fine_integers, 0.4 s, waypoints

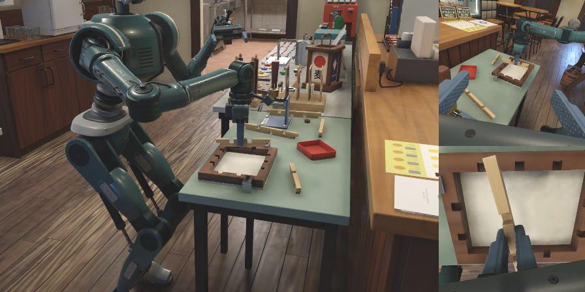R 491 -196 83, 1 -1 -100, 21 -98 1, 11. L 334 275 309, 39 -90 -21, -92 -38 -8, 110. Base. Camera 765 -1381 552, -26 89 -37, 96 28 0
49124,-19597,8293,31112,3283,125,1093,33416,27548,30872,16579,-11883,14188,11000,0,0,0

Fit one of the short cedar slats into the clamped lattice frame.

49033,-20807,6396,31282,24,112,28,33414,27532,30877,16581,-11884,14187,11000,0,0,0
